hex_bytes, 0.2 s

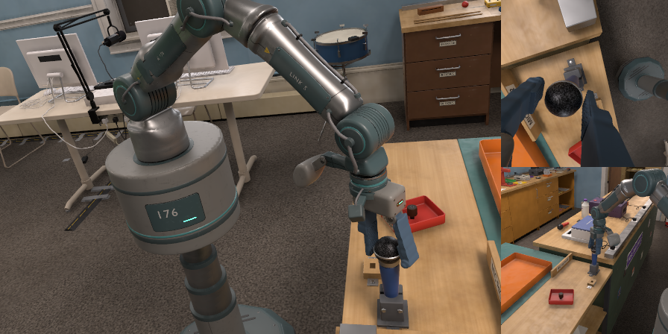R 126 592 703, 0 100 0, -68 0 73, 64. Camera 751, -9 47 88, 98 19 0

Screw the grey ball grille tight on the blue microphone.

8347D38057FC7ED601B30
